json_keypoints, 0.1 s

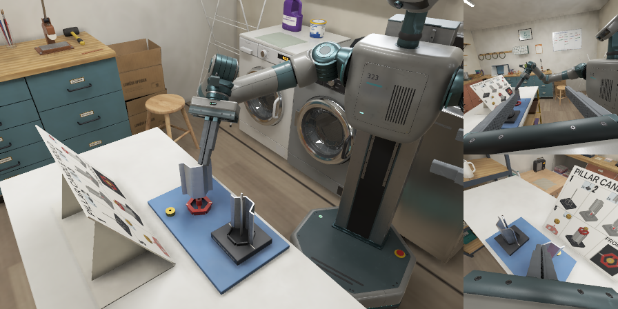R 679 -298 1036, 64 23 -73, 34 -94 0, 2. L 516 214 1188, -14 -99 -7, -99 14 5, 128. Base. Camera 1208 202 1567, -65 -50 -58, -61 80 -1
{"right": {"points": [602.7, -325.8, 1124.4, 675.7, -287.9, 1036.3, 683.2, -308.8, 1036.3]}, "left": {"points": [532.8, 332.4, 1196.5, 442.6, 224.2, 1192.0, 588.9, 203.7, 1184.1]}, "base": [0.0, 0.0, 0.000]}

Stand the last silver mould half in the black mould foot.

{"right": {"points": [621.4, -277.0, 1126.1, 701.4, -258.1, 1038.1, 703.8, -278.2, 1038.3]}, "left": {"points": [532.8, 332.7, 1196.4, 442.6, 224.4, 1191.9, 588.9, 203.9, 1184.1]}, "base": [-0.2, 0.0, 0.000]}
